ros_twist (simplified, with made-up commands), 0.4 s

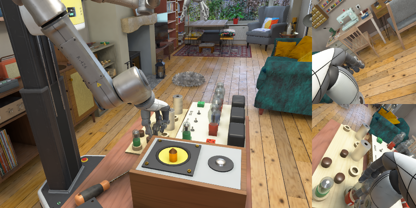R 521 -437 88, 0 0 -100, 50 87 0, 34, tips 15 26 134, 26 76 135, 7 77 135, -11 44 68. L 678 166 397, 0 0 -100, -100 0 0, 104, tips 9 10 133, 25 -112 135, 7 -113 135, -11 -113 131. Camera 607 -1113 488, -11 91 -40, 99 9 -5

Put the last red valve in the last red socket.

right_twist: {linear: {x: 0.001, y: 0.000, z: 0.070}, angular: {x: 0.00, y: 0.00, z: -0.16}}
right_gripper: {position: 0.020}
right_thumb: {thumb_x: 0.000, thumb_y: 0.000, thumb_z: 0.000}
right_index: {index_x: 0.000, index_y: -0.003, index_z: 0.000}
right_middle: {middle_x: 0.000, middle_y: -0.002, middle_z: 0.000}
right_ring: {ring_x: 0.000, ring_y: 0.002, ring_z: -0.010}
left_twist: {linear: {x: 0.000, y: 0.000, z: 0.000}, angular: {x: 0.00, y: 0.00, z: 0.00}}
left_gripper: {position: 0.104}
left_thumb: {thumb_x: 0.000, thumb_y: 0.000, thumb_z: 0.000}
left_index: {index_x: 0.000, index_y: 0.000, index_z: 0.000}
left_middle: {middle_x: 0.000, middle_y: 0.000, middle_z: 0.000}
left_ring: {ring_x: 0.000, ring_y: 0.000, ring_z: 0.000}
